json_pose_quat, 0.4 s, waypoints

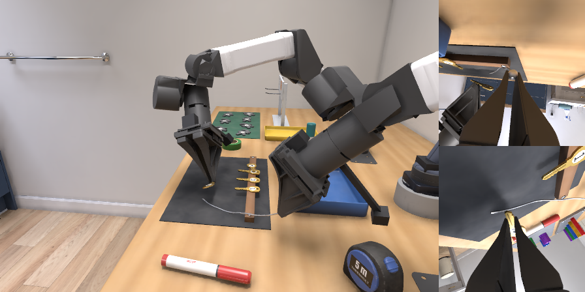R 433 43 43, -24 63 -74, -94 3 33, 7. L 279 148 48, 67 -18 -72, 26 96 1, 9. Camera 304 579 328, 19 -91 -36, -98 -20 0
{"right": {"position": [0.433, 0.043, 0.043], "rotation": [0.125, -0.607, 0.707, 0.341], "gripper": 0.007}, "left": {"position": [0.279, 0.148, 0.048], "rotation": [0.371, 0.125, 0.919, -0.046], "gripper": 0.009}}

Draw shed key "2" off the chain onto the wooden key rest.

{"right": {"position": [0.388, 0.058, 0.050], "rotation": [0.136, -0.669, 0.692, 0.235], "gripper": 0.000}, "left": {"position": [0.279, 0.154, 0.075], "rotation": [0.376, 0.152, 0.912, -0.060], "gripper": 0.005}}
